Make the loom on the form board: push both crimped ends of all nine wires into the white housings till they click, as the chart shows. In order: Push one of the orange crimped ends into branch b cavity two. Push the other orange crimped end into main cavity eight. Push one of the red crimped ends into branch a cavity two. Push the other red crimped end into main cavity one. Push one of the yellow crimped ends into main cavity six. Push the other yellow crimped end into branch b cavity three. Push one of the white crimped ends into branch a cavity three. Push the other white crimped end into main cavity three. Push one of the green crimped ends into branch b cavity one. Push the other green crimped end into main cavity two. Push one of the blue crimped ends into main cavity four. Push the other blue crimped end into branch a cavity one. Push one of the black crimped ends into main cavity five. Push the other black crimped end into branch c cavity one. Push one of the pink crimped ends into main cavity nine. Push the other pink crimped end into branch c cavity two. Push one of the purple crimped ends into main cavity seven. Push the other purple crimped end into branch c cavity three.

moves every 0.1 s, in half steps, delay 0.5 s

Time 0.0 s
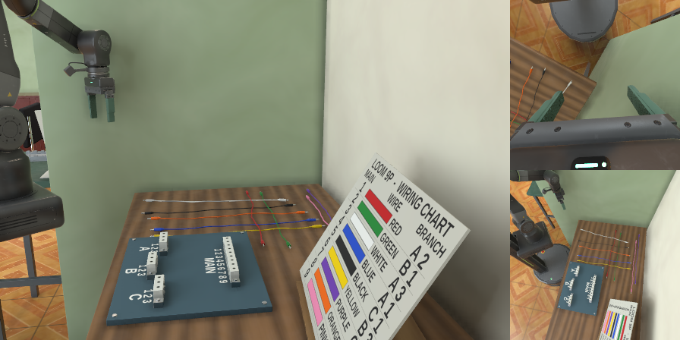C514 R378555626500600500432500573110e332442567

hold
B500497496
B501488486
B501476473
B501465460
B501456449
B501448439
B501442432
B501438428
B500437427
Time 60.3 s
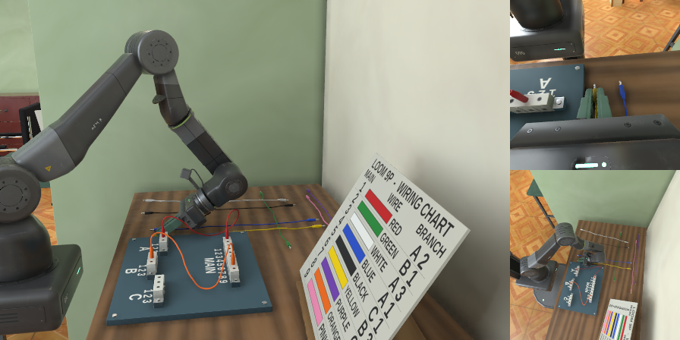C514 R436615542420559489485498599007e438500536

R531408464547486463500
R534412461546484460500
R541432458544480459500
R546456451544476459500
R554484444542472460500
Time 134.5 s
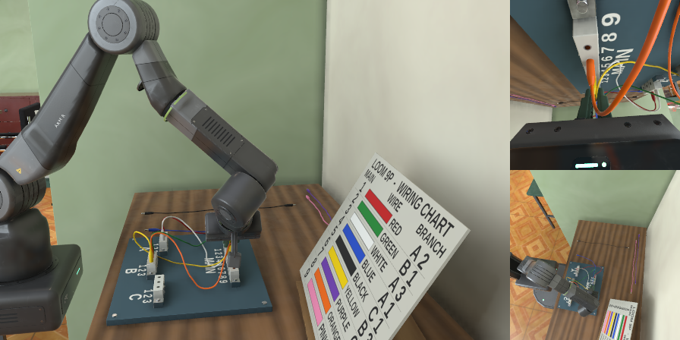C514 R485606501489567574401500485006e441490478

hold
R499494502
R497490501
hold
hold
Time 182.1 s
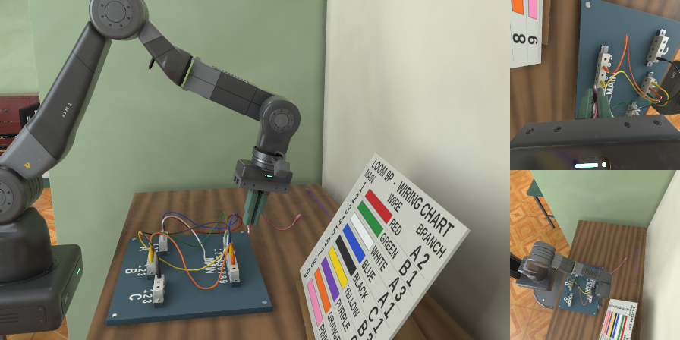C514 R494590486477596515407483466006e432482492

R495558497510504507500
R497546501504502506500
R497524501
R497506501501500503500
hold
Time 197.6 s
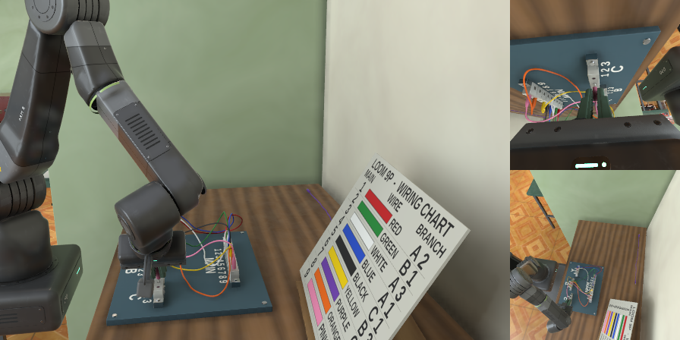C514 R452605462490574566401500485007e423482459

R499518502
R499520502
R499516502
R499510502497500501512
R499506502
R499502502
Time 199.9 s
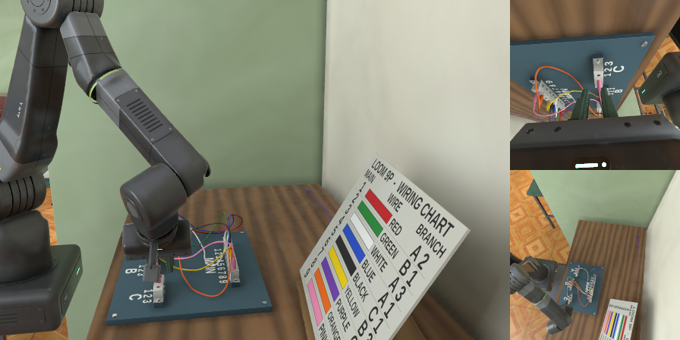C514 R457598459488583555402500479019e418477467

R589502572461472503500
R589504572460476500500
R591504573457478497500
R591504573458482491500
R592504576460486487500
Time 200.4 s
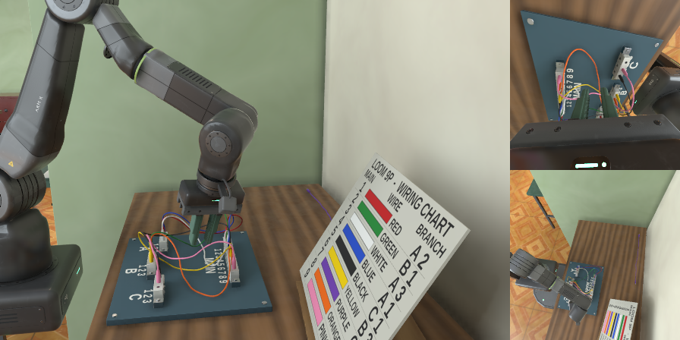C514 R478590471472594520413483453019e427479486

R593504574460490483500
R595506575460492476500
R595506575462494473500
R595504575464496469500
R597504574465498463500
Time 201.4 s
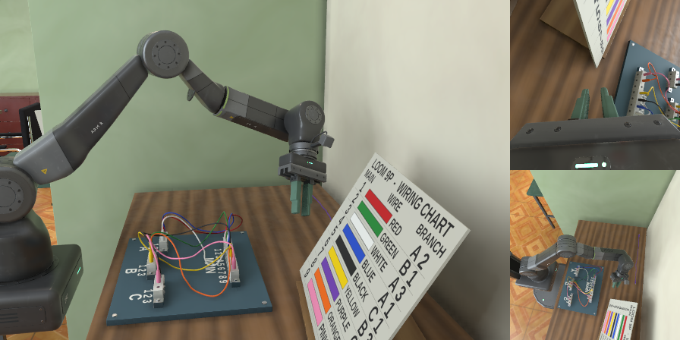C514 R530592513498582442417466455019e451510528

R548560525493502474500
R535546515494502479500
R518524504497502488500
R505508498
hold
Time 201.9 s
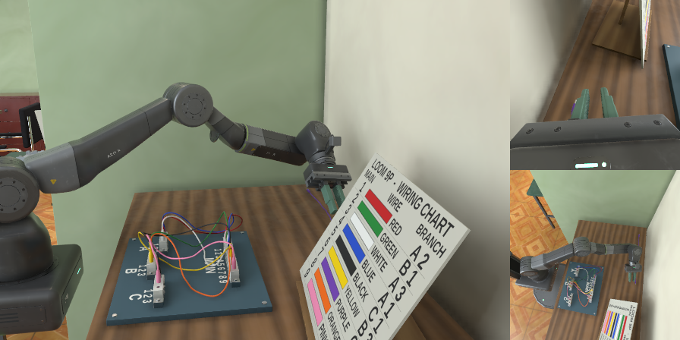C514 R554602531523563426408489463019e460543542

hold
hold
hold
R497498496
R496498494
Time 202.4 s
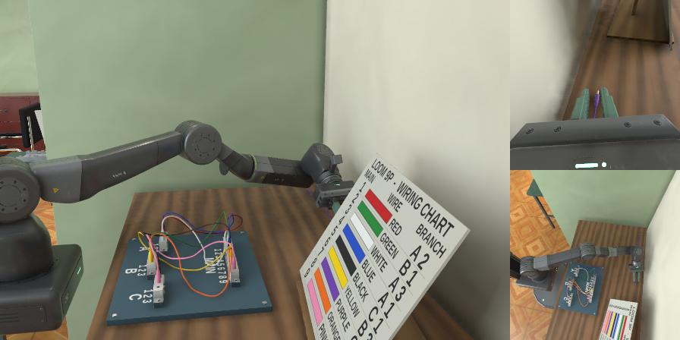C514 R560610535529557423406500465019e462557544

hold
R498498495
hold
hold
R498510499
R499522497503500499500
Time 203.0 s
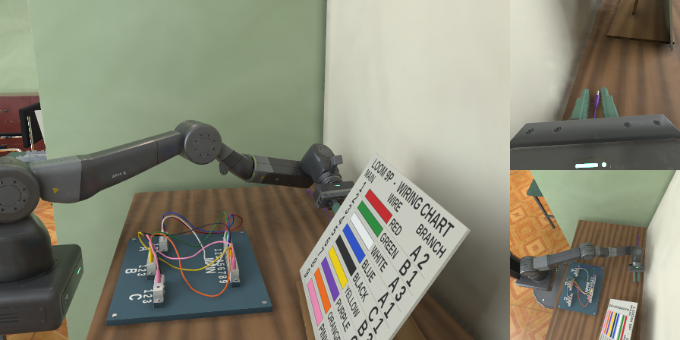C514 R560610535529557423406500465019e462556544

R497526496
R497522496
R498518499
R498510499
hold
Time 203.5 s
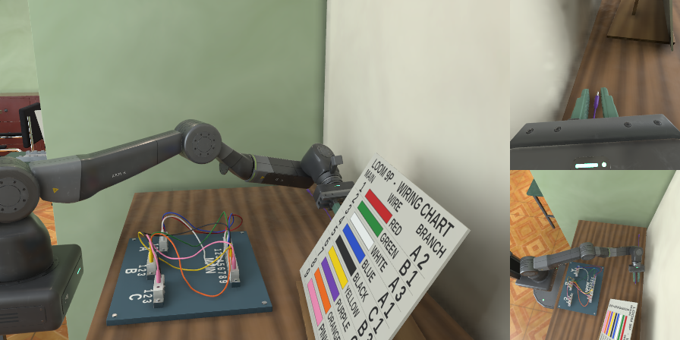C514 R560612534529557423406500465019e462557544

hold
R499498497500500500481
hold
hold
hold
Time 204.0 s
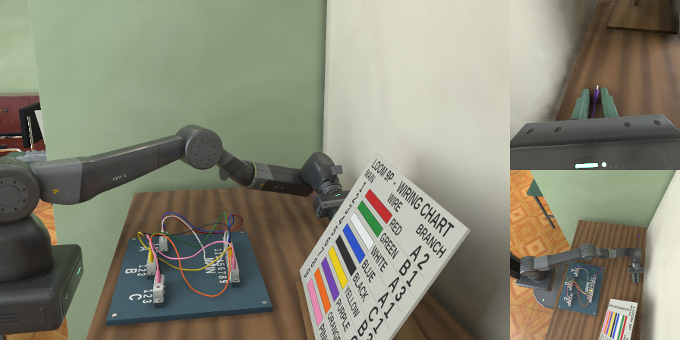C514 R560618534529558424406500465019e463559544

hold
hold
hold
hold
R480476495502498505500
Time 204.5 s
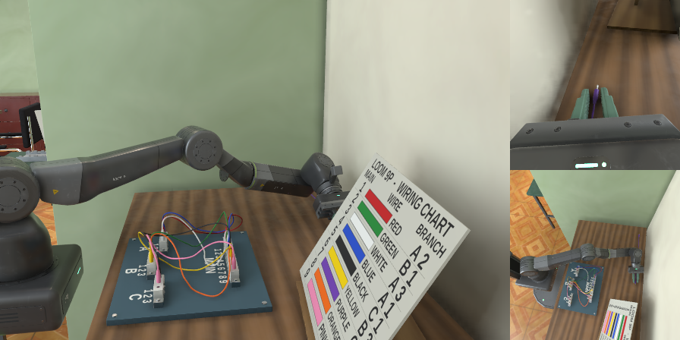C514 R560618534529558424406500465011e463560544

R461452492505498513500
R442436492512496517500
R427438489517496520500
R418438487523498518500
R412442484530500517500
R407442481538504514500
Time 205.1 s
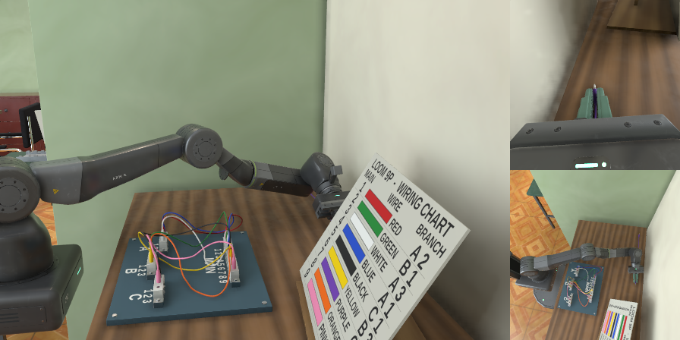C514 R558614534528559424407498464007e461549543

R406444474544508510500
R416460463551516505500
R428476456557524501500
R441490451558528499500
R451494450557532497500
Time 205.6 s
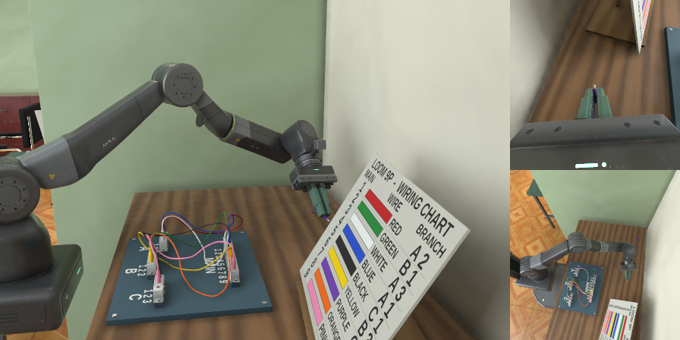C514 R537598531519577439409491460007e447509535

R455496451554536493500
R453496450551540491500
R453496450546542491500
R454494453543544490500
R454494453539548488500
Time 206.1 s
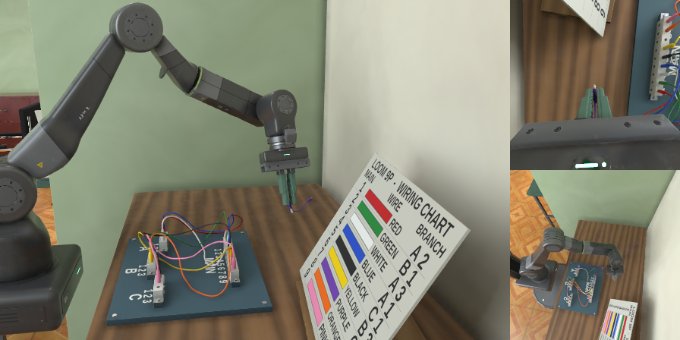C514 R517591520511598481403507478007e431485514

R454494453537550487500
R456494454535550488500
R456492454531552486500
R454492453528554487500
R454496453526556488500
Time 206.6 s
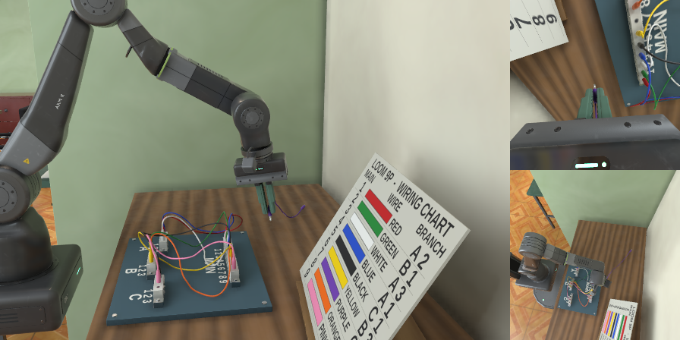C514 R504590506521596520404517523007e419474498

R457506457522556491500
R461520461520550496500
R473540473513534504500
R488558488506520510500
R496556498503510512500
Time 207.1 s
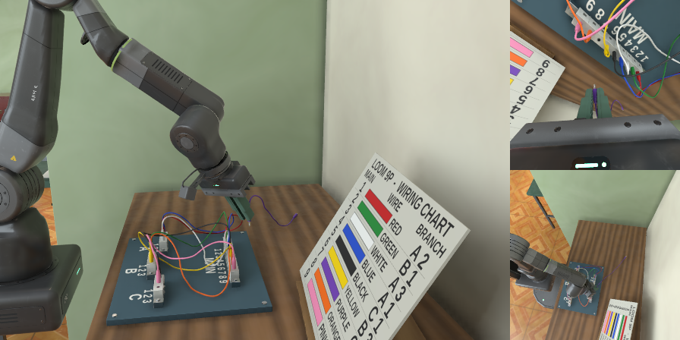C514 R492589493547583531431513571007e405468489

R497544501502502510500
R498524499500500504500
hold
R499498502
hold
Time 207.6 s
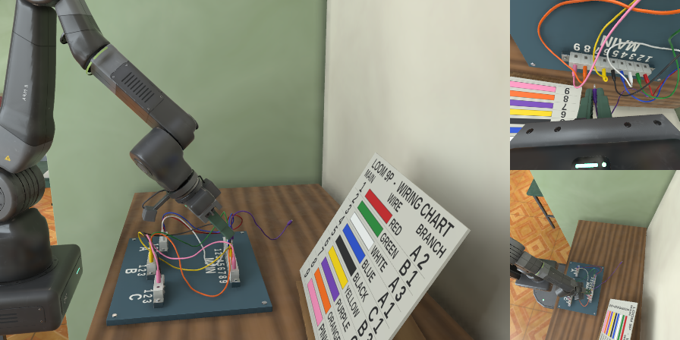C514 R485599486555580523459502591007e410470486

hold
hold
R499500502
R499502502
R499504502
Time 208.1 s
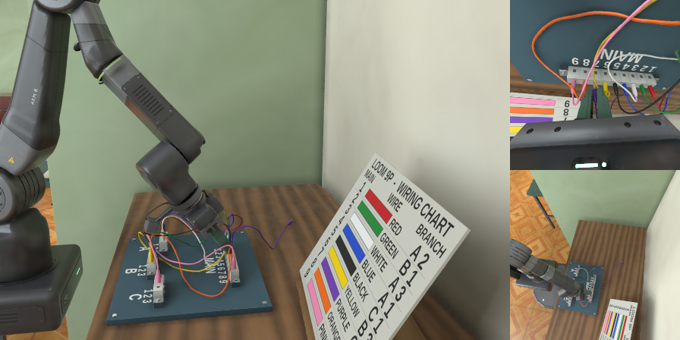C514 R485603486553582523460500592007e413471486

R497506501
R497508501
R498512499
R500508500
hold
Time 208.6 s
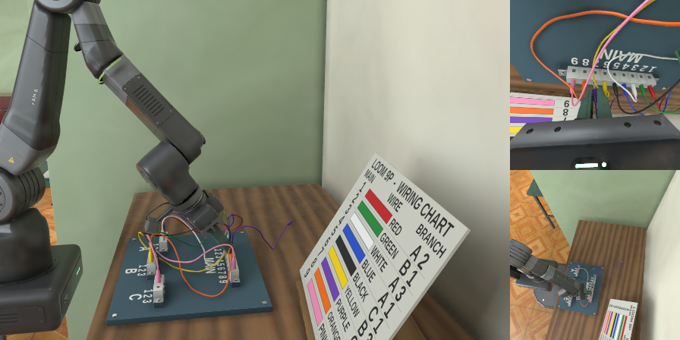C514 R486604486553582523460500592007e414472486

hold
R500510500
R500516500
R498518499
R498522499
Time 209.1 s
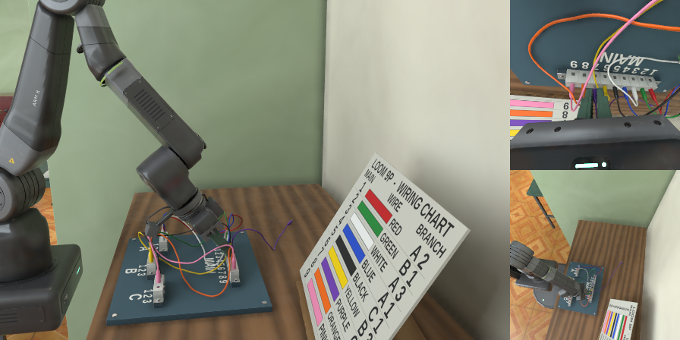C514 R485605486553582523460500592007e415472485

hold
R497512501499500502510
R497506501498500504504
R499502502
hold
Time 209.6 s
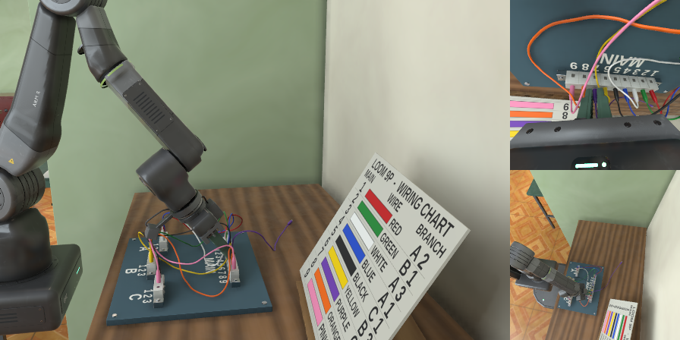C514 R486607486554581523460500592007e418474484

hold
R498500499
R498500499500500500500
hold
hold
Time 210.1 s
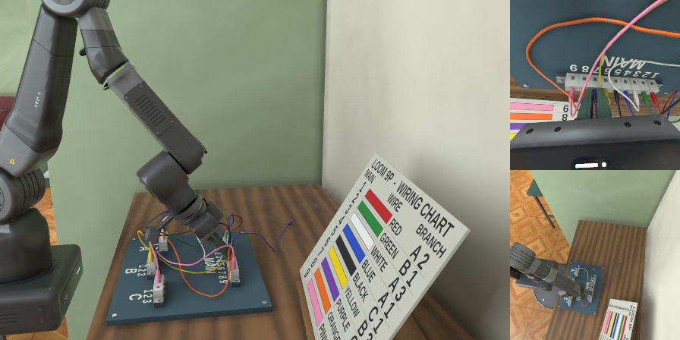C514 R486607486553582523460500592009e417474485

hold
R487476498505510498500
R477450498512520497509
R480438510523526498500
R493442523531530500500
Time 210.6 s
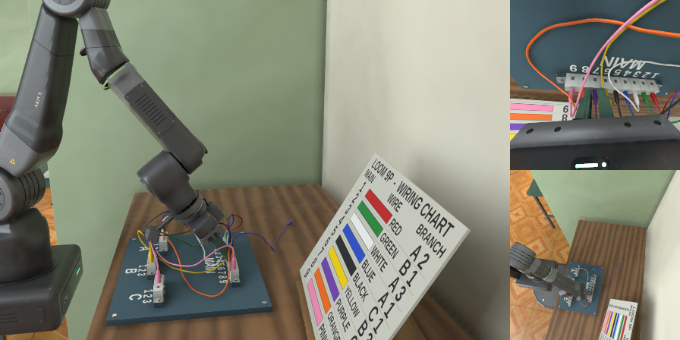C514 R486608486553582523460500592010e418474485

R507454537536532504500
R517464548540534509500
R526476557544534515500
R531486564548534519500
R536496569549534522500
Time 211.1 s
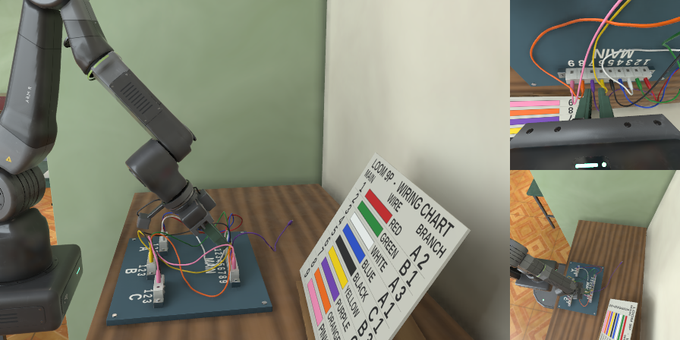C514 R482597487558578525475488596018e405468486

R539500570548532525500
R539504570547530527500
R537504569546532529500
R537502569547532532500
R538502572547532532500
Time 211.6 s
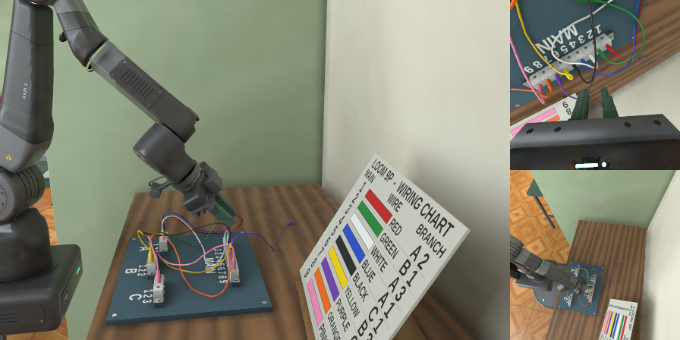C514 R489590502558573537510449586019e406468490

R538504572544530533500
R537502569542530536500
R537502569542530538500
R537502569540530537500
R537502569540528537500
